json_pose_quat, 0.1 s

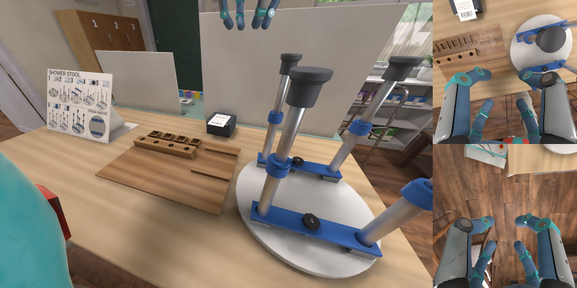R 301 -400 1181, 1 0 -100, 87 -49 1, 46, tips 0 -30 123, 29 0 123, 0 29 123, -29 0 123. L 466 228 1193, 1 1 -100, 78 -63 0, 57, tips 0 35 123, 35 0 123, 0 -35 123, -35 0 123. Base. Head 38 36. Camera 145 54 1167, 64 50 -59, 62 -79 0
{"right": {"position": [0.301, -0.400, 1.181], "rotation": [0.002, 0.864, 0.504, 0.003], "gripper": 0.046, "thumb": [0.000, -0.030, 0.123], "index": [0.029, 0.000, 0.123], "middle": [0.000, 0.029, 0.123], "ring": [-0.029, 0.000, 0.123]}, "left": {"position": [0.466, 0.228, 1.193], "rotation": [0.001, -0.902, -0.432, -0.006], "gripper": 0.057, "thumb": [0.000, 0.035, 0.123], "index": [0.035, 0.000, 0.123], "middle": [0.000, -0.035, 0.123], "ring": [-0.035, 0.000, 0.123]}, "base": [0.000, 0.000, 0.000], "head": [0.663, 0.629]}

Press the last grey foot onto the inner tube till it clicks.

{"right": {"position": [0.302, -0.400, 1.181], "gripper": 0.047, "index": [0.030, 0.000, 0.123], "middle": [0.000, 0.030, 0.123], "ring": [-0.030, 0.000, 0.123]}, "left": {"position": [0.466, 0.231, 1.193], "rotation": [0.002, -0.902, -0.432, -0.005], "ring": [-0.034, 0.000, 0.123]}}
